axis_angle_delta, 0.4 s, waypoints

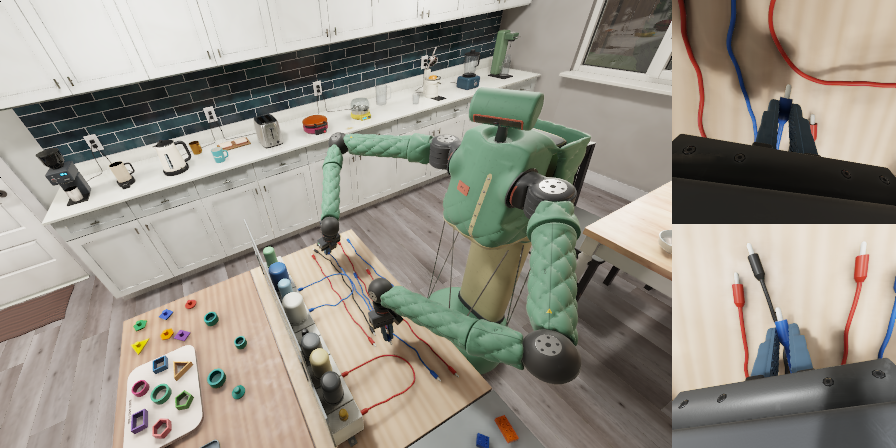R 667 -373 57, 4 -28 -96, -99 -16 0, 13. L 683 168 58, 5 29 -96, 99 -17 0, 13. Base. Camera 1054 684 1120, -31 -72 -62, -88 47 -10

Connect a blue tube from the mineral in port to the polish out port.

right position: 6.3 -2.3 4.4; rotation: 0.23 0.09 0.97 25.8; gripper: 0.0
left position: 7.4 -9.8 4.8; rotation: -0.23 0.10 -0.97 26.0; gripper: 0.0
base: 0.0 0.0 0.0
